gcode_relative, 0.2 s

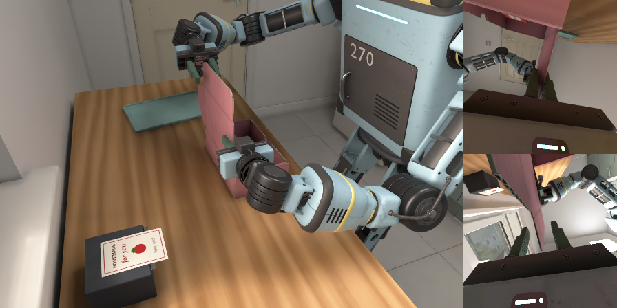R 517 -108 1109, 0 98 -21, -100 0 0, 44. L 511 44 1011, 0 -99 -13, 100 0 -1, 8. Base. Camera 727 626 1434, -28 -75 -60, -94 35 1

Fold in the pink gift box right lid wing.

T1 G91 G1 X14.3 Y-45.0 Z-7.6 A0.6 B0.1 C0.1 S51.8
T2 G91 G1 X0.0 Y0.0 Z0.0 A0.0 B0.0 C0.0 S0.3
